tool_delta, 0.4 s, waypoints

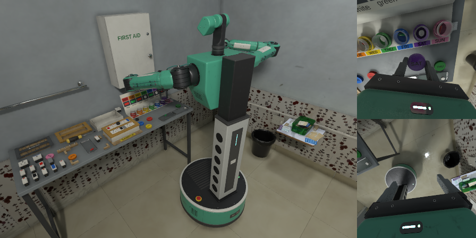R 367 530 1669, 0 100 0, 87 0 49, 110. L -156 749 1585, 1 100 -1, 93 -1 37, 47. Base. Camera 1605, -2 53 85, 100 3 0

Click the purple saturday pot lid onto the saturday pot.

R500500500 L568504510500501508491 B500500500
